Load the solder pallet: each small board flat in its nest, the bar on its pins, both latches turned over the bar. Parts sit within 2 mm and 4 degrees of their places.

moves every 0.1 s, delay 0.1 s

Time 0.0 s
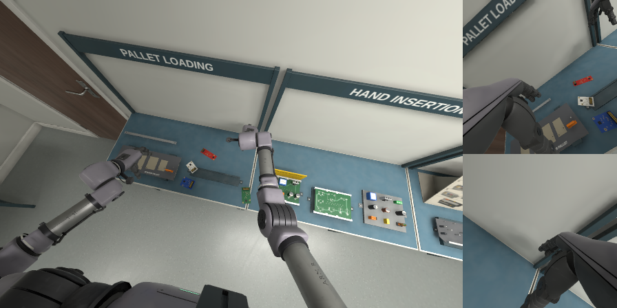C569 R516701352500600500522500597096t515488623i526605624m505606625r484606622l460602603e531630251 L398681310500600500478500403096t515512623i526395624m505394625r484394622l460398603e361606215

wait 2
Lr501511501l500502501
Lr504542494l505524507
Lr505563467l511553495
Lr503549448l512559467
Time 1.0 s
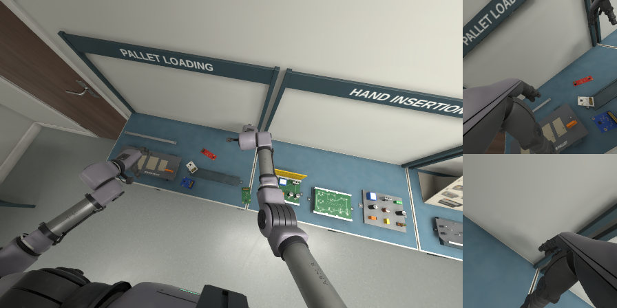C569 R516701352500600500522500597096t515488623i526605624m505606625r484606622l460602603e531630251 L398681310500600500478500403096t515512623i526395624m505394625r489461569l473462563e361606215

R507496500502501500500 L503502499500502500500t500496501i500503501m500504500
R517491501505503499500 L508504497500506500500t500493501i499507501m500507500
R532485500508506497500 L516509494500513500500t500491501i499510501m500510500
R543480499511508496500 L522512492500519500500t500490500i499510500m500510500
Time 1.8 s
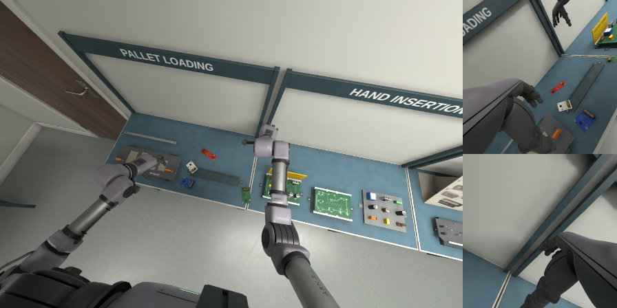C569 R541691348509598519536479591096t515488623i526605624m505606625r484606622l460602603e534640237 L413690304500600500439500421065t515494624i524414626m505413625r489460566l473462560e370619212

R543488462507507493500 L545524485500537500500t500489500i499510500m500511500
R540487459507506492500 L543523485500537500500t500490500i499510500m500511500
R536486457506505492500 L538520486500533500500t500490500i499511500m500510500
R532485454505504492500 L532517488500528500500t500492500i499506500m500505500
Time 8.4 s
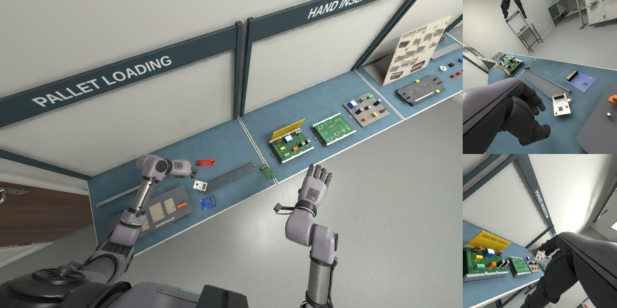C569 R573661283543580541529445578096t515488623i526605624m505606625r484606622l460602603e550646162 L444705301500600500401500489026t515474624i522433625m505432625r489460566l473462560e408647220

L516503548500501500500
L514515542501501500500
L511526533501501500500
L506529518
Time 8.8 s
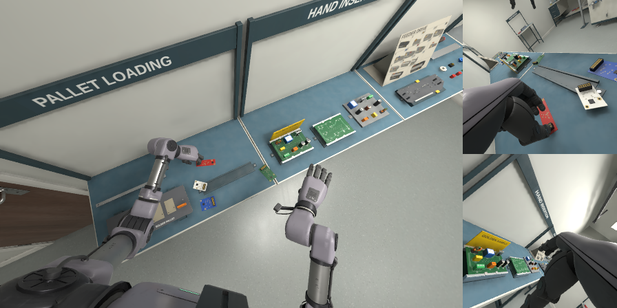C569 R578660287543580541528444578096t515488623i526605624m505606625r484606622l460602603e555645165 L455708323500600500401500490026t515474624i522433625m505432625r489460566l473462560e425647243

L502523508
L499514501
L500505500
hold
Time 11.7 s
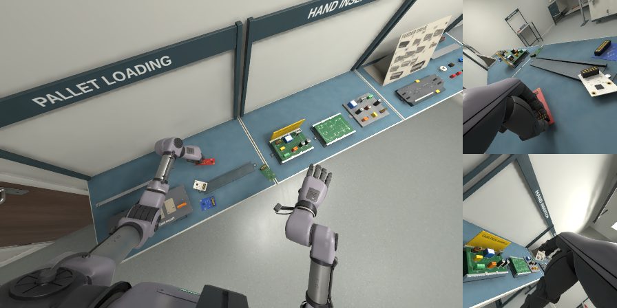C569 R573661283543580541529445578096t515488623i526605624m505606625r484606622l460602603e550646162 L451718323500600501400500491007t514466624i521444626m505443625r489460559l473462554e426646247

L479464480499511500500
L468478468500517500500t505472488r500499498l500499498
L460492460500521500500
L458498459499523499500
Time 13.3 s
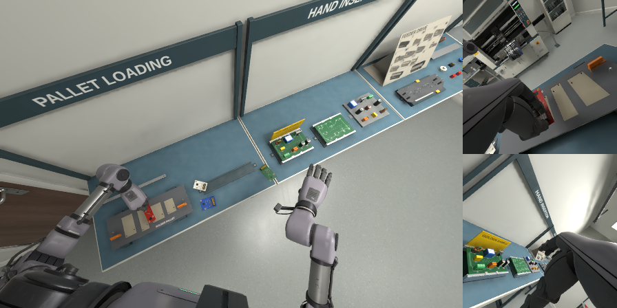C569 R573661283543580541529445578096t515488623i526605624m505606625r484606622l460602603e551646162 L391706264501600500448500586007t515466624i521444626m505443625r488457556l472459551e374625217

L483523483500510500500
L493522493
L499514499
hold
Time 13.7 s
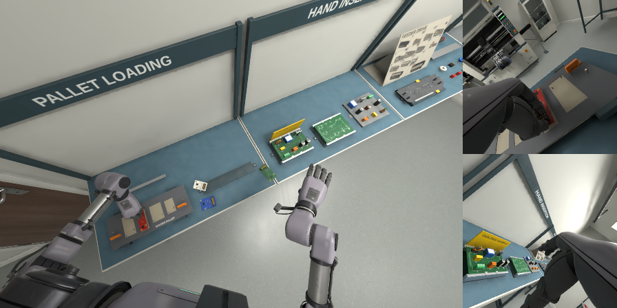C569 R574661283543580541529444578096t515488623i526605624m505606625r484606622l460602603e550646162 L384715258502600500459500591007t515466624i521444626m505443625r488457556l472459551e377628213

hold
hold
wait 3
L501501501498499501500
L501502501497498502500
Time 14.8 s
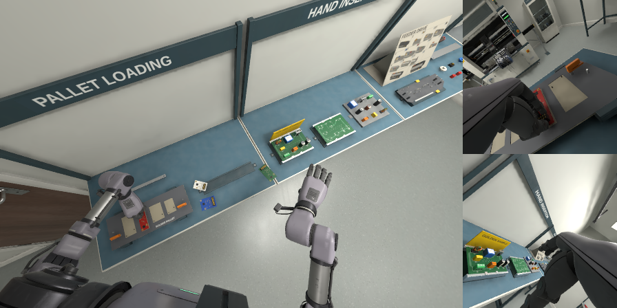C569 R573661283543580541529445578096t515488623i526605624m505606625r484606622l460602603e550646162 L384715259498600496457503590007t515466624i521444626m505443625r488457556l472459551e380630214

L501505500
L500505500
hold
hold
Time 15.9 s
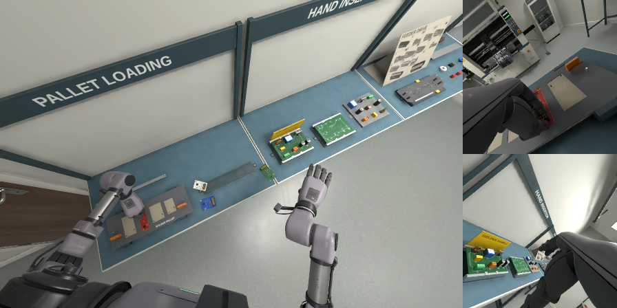C569 R573661283543580541529445578096t515488623i526605624m505606625r484606622l460602603e550646162 L384717259498600496456503590007t515466624i521444626m505443624r488457556l472459551e381632215

hold
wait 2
L499499499500500500500
L499496499
L499495499
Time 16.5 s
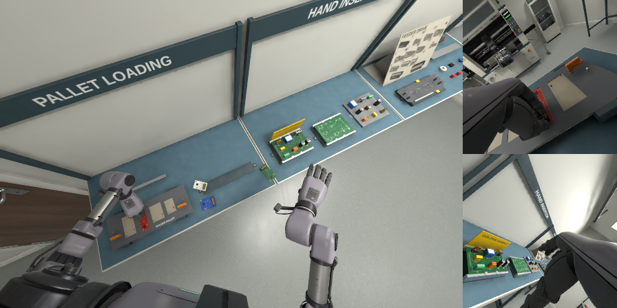C569 R574661283543580541529445578096t515488623i526605624m505606625r484606622l460602603e550646162 L384717258498600496455503589007t515466624i521444626m505443625r488457556l472459551e381631215

L500494500
hold
hold
hold
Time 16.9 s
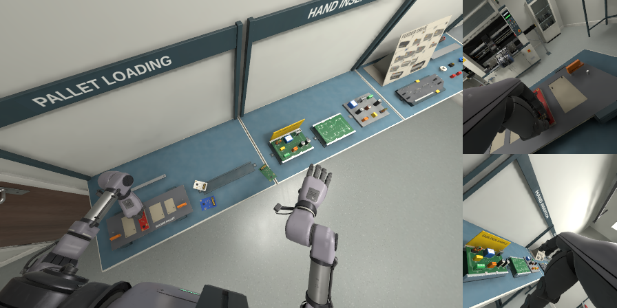C569 R573661283543580541529445578096t515488623i526605624m505606625r484606622l460602603e550646162 L384715258498600496455503590007t516466624i521444626m505443625r488457556l472459551e379630214

hold
Li498520491
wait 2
L500500500500501499500
L500501500501502499500
L500502500501503499500
L500502500
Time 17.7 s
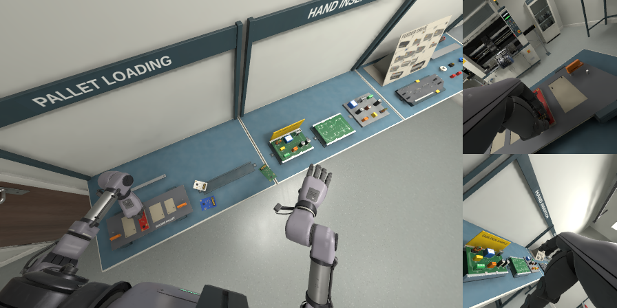C569 R573661283543580541529445578096t515488623i526605624m505606625r484606622l460602603e550646162 L384715258498600496457503590007t516466624i521444626m505443625r488457556l472459551e379630214

L500503500
L500503500t504473489i498521491m500508497
L501504500
L501504501
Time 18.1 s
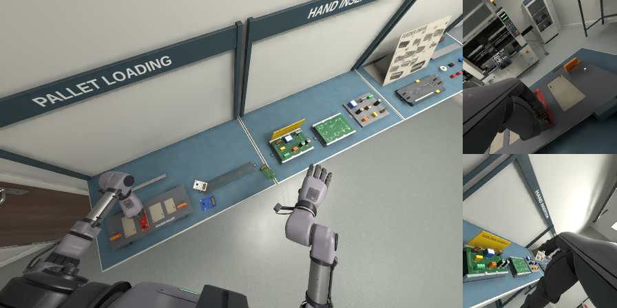C569 R573661283543580541529445578096t515488623i526605624m505606625r484606622l460602603e550646162 L384716258499600497458503591007t516466624i521444626m505443625r488457556l472459551e380631214

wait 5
L499502500t502486496i499511496m500504498
Lt500499500i500501500m500501500
Lt500501500i500499500m500499500
hold
L499501501t500501500i500500499m500499500
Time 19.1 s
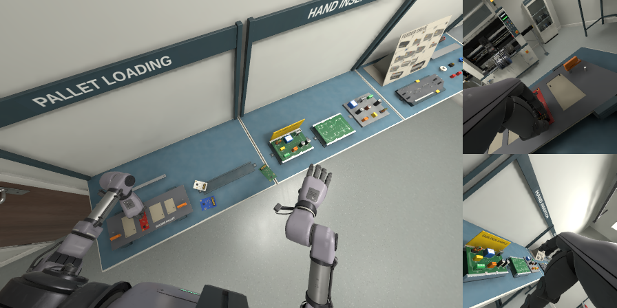C569 R573661283543580541529445578096t515488623i526605624m505606625r484606622l460602603e550646162 L384717258499600497458503591010t515467624i521442627m505442626r488457556l472459551e381632214

L499501502t500502500i500500499
Lt500506500i500496499m500495499
Lt500510500i501490499m500491499r500502505l500502504
Lt500512500i501489498m500491499r500503506l500501504
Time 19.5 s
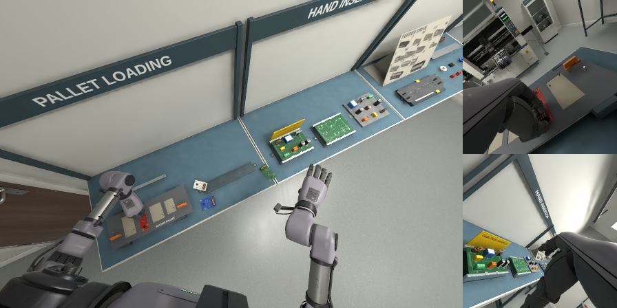C569 R573661283543580541529445578096t515488623i526605624m505606625r484606622l460602603e550646162 L384717259499600497458503591015t515468624i522439626m505438625r488457556l472460551e381632215

Lt500511500i501494500m500496500r500502507l500501504
L500499500i500499501r500501505l500501504
L500489501t500505501i500502501r500500504l500501504
L501477503500498500500t500500501l500501503
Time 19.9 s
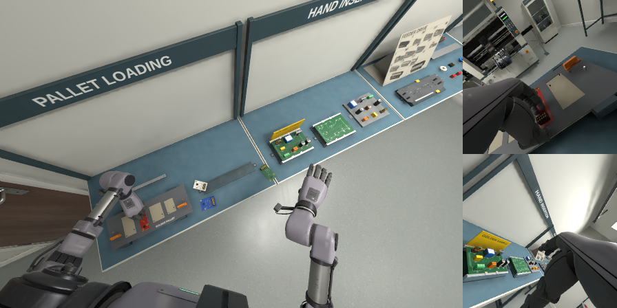C569 R574661283543580541529445578096t515488623i526605624m505606625r484606622l460602603e550646162 L384717259499600497458502591033t515480624i522431626m505432625r489460564l473462557e381632215

L506467509500492500500t500495501
L513465516500485500500t500493500
L521471526501478499500
L527477533502471499500
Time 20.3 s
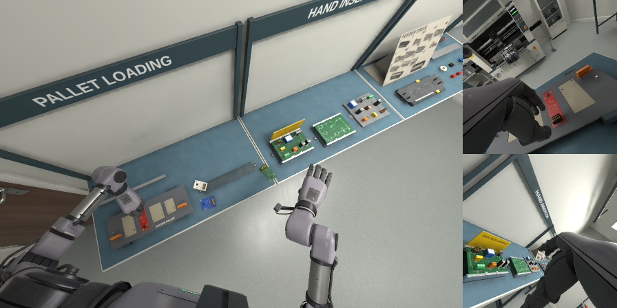C569 R573661283543580541529445578096t515488623i526605624m505606625r484606622l460602603e550646162 L387704264498600497446502584028t515475625i522432626m505432625r489460566l473462559e372623216

L530481538502467499500
L530483537501467499500
L526485533501471499500
L522487527501476499500
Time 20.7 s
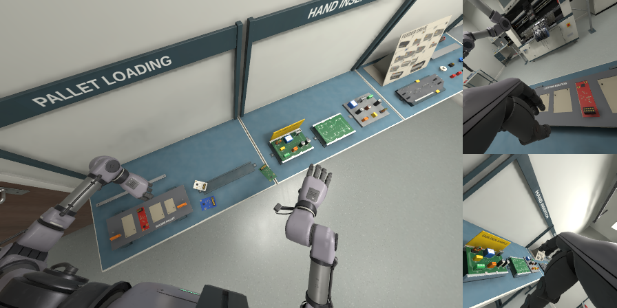C569 R573661283543580541529444578096t515488623i526605624m505606625r484606622l460602603e550646162 L399697278500600499415500553027t515474625i522432626m505432625r489460566l473462559e367617222

L516491520501482500500
L511494514501488500500
L506497507
hold
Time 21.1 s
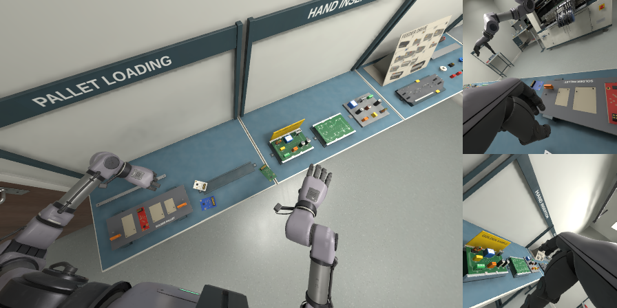C569 R574661283543580541529444578096t515488623i526605624m505606625r484606622l460602603e550646162 L405693285500600499406500533027t515474625i522432626m505432625r489460566l473462559e367616224

hold
hold
B501499499
B503494494
B508485484
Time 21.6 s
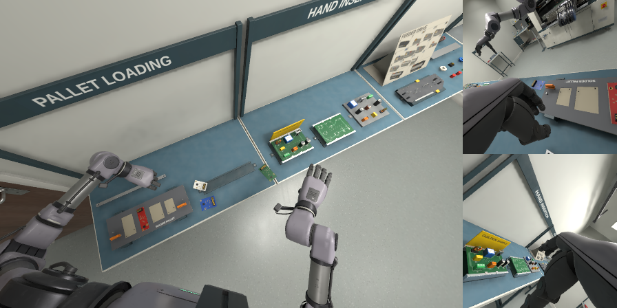C569 R574661283543580541529445578096t515488623i526605624m505606625r484606622l460602603e550646162 L405693286500600500406500533027t515474625i522432626m505432625r489460566l473462559e367616224

B513474471
B519464458
B523455448
B526447439
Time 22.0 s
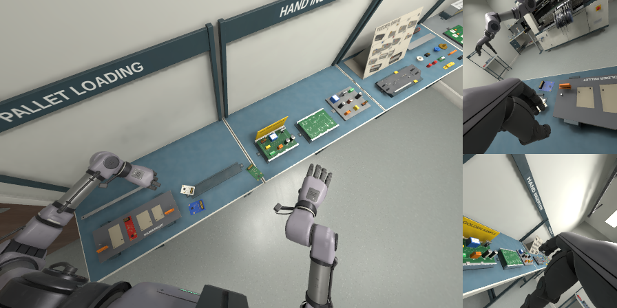C569 R578662282544580540531445577096t515488623i526605624m505606625r484606622l460602603e550647162 L410693289500600500406500535027t515474625i522432626m505432625r489460566l473462559e367616225

B528441433
B529438430
B530437429
B529439431
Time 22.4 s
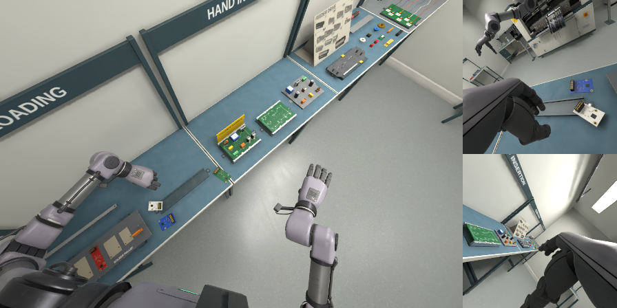C569 R582662283543580541530444578096t515488623i526605624m505606625r484606622l460602603e555647162 L414694288500600500406500534027t515474625i522432626m505432625r489460566l473462559e371617222

B528440432
B526445437
B524452445
B519462456
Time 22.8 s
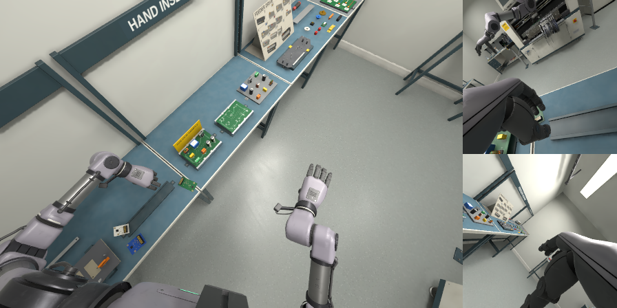C568 R580660285543580541529444578096t515488623i526605624m505606625r484606622l460602603e553645164 L411692289500600500406500534027t515474625i522432626m505432625r489460566l473462559e369615224

B514472467
B509482479
hold
hold
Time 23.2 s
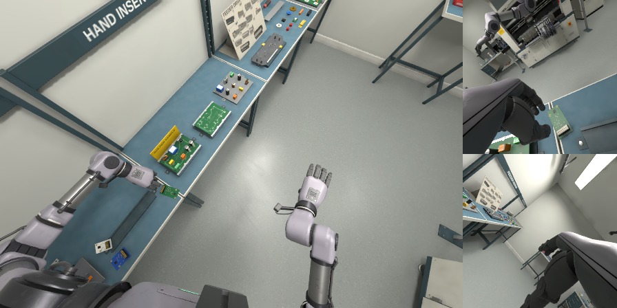C569 R577665288543580541529444578096t515488623i526605624m505606625r484606622l460602603e552650166 L408697291500600500406500533027t515474625i522432626m505432625r489460566l473462559e369620228

hold
hold
hold
hold
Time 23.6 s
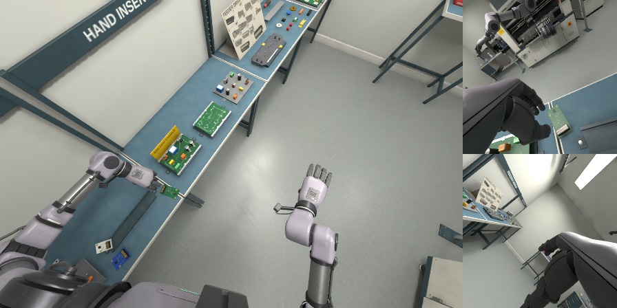C569 R576665288543580541529444578096t515488623i526605624m505606625r484606622l460602603e552650166 L407697290500600500406500533027t515474625i522432626m505432625r489460566l473462559e369620228

L500501500
L501508500
L501517500
L501528500
L502536501
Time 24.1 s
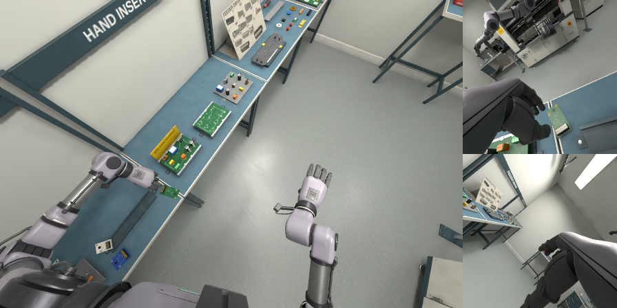C569 R576665288543580541529445578096t515488623i526605624m505606625r484606622l460602603e552650166 L407700290500600500406500533027t515474625i522432626m505432625r489460566l473462559e372624228

L503541500500499500500
L503540500
L502531500
L502521500
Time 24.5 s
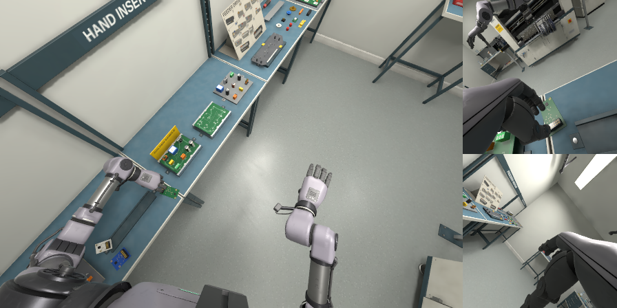C569 R576665288543580541529444578096t515488623i526605624m505606625r484606622l460602603e552650166 L408716290501600499405501532027t515474625i522432626m505432625r489460566l473462559e384636228

L501511500
hold
hold
hold
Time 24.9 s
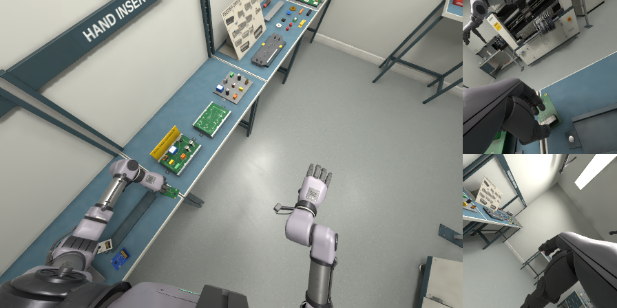C569 R576665288543580541529445578096t515488623i526605624m505606625r484606622l460602603e552650166 L409722290500600500405500532027t515474624i522432626m505432625r489460566l473462559e389640229

hold
hold
hold
L499500500
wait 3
L500506499
L500513499t500498500i500502500m500501501
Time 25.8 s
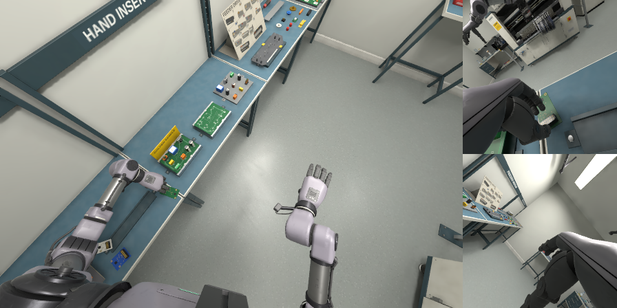C569 R576665288543580541529445578096t515488623i526605624m505606625r484606622l460602603e552650166 L409722290500600500405500532027t515474625i522432626m505432625r489460566l473462559e388640229

L500517499t500495500i499506500m500504501
L500515500m500505500
L500509500t500495500i499506500m500506500
L500503500500500501500t500495500i499506500m500506500
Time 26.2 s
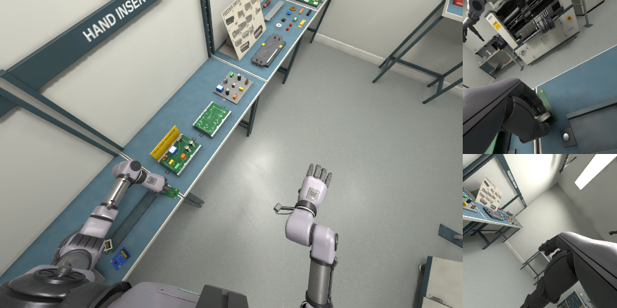C569 R576665288543580541529444578096t515488623i526605624m505606625r484606622l460602603e552650166 L408727290500600500405500532019t515470625i522437626m505436626r489460566l473462559e392642231

Lt500495500i499506500m500505500
Lt500495500m500506500
Lt500495498i500505498m500503498
Lt501484494i499509496m500507496r500500498l500500498
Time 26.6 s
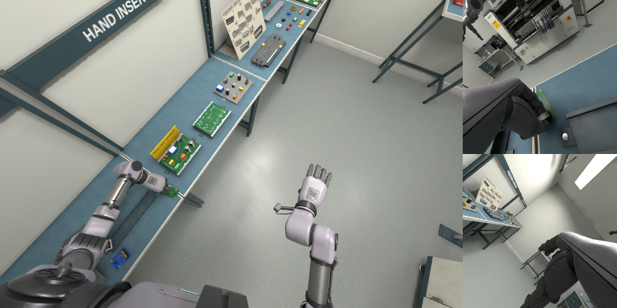C569 R576665288543580541529445578096t515488623i526605624m505606625r484606622l460602603e552650166 L409728290500600500405500532010t515467625i521441626m505441626r489460566l473462559e393643231

Lt503474489i499514494m500511493r500500497
Lt504472488i499515494m500512494r500500497l500500497
Lm500513494r500500497
Lr500500497l500500498
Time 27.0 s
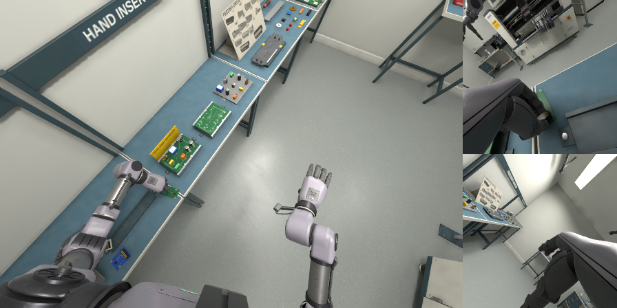C569 R576665288543580541529445578096t515488623i526605624m505606625r484606622l460602603e552650166 L408728290500600500405500532007t515465624i521443625m505442625r489460563l473462557e393643231

Li499515494r500500497l500500498
Lr500499497l500500498
L500498500
L500490501r500499498l500499498
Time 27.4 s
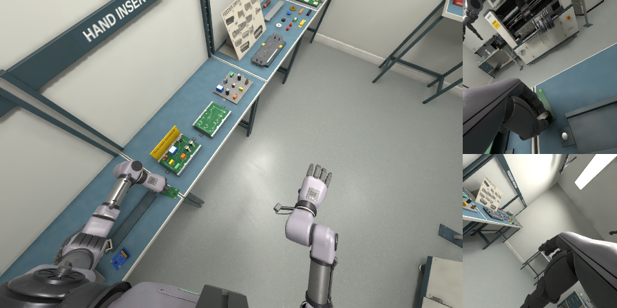C569 R576665288543580541529445578096t515488623i526605624m505606625r484606622l460602603e552650166 L408728290500600500405500532007t515465624i521443625m505442625r489460559l473462554e393643231

L499478500
L494465497500501500500r500499498l500499498
L488457492500503500500
L474463483500507500500
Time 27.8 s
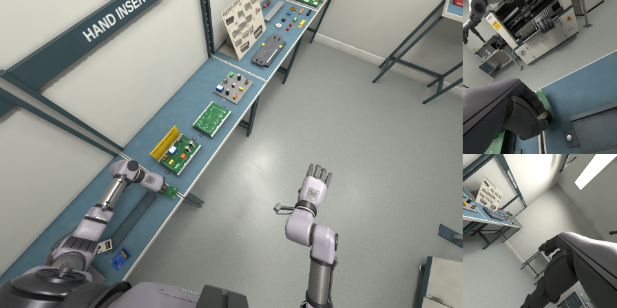C569 R576665288543580541529445578096t515488623i526605624m505606625r484606622l460602603e552650166 L408720290499600500405499532007t515465624i521442625m505442625r488458557l473461552e387639228

L462478475500511500500r500499499l500499499
L454491470499512500500
L453497469499513500500
L451499468499513500500
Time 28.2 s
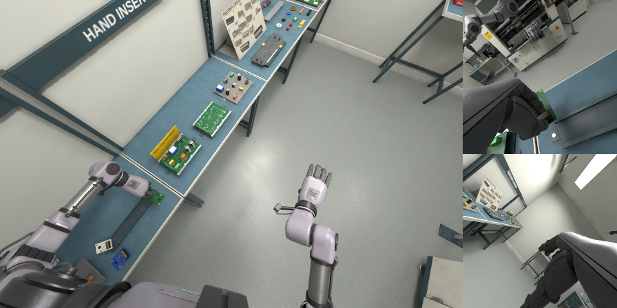C569 R576665288543580541529445578096t515488623i526605624m505606625r484606622l460602603e552650166 L395709281499600500410499544007t515465624i521442625m505442625r488457556l472460551e370622225

L452500468500513500500
L453500470500513500500
L456500471499512500500
L466500478499509501500
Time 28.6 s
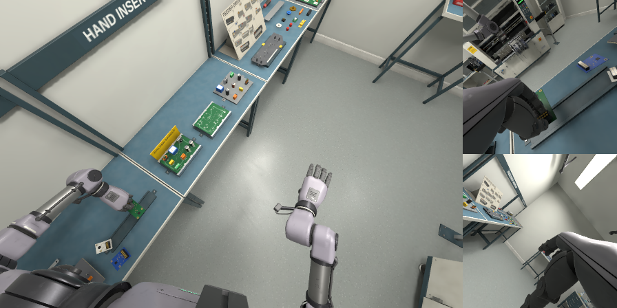C569 R575665288543580541529445578096t515488623i526605624m505606625r484606622l460602603e552650166 L375709268499600500420499560007t515465624i521442625m505442625r488457555l472460551e362609224

L476500484500506501500
L488500492500504500500
hold
hold
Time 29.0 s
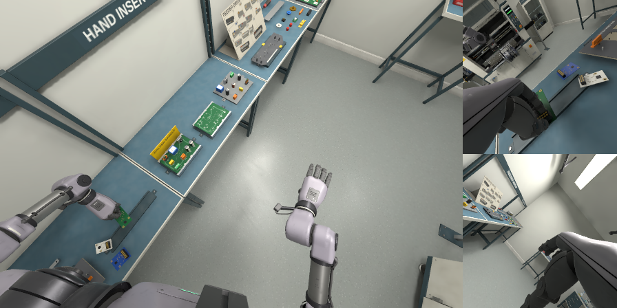C569 R575665288543580541529445578096t515488623i526605624m505606625r484606622l460602603e552650166 L364709261499600500427499568007t515465624i521442625m505442625r488457555l472460551e360604225

hold
B499501500
B495502501
B488505503
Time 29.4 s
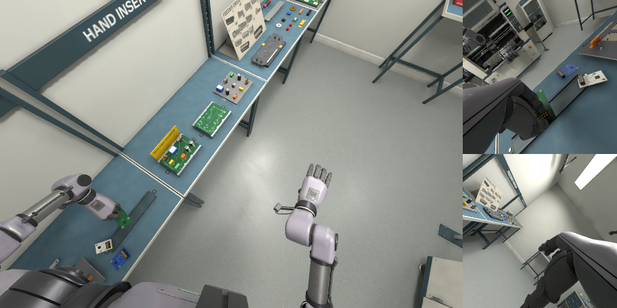C569 R575665288543580541529444578096t515488623i526605624m505606625r484606622l460602603e552650166 L364709261499600500427499568007t515465624i521442625m505442625r488457555l472460551e360605225

B480509506
B471513508
B462517510
B454520511
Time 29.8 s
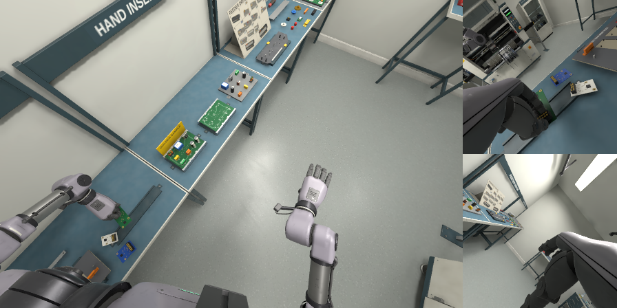C568 R572663289543580542528444578096t515488623i526605624m505606625r484606622l460602603e551649169 L361707260499600500426499567007t515465624i521442625m505442625r488457555l472460551e358603225

B448522513
B442525514
B439526515
B436528516
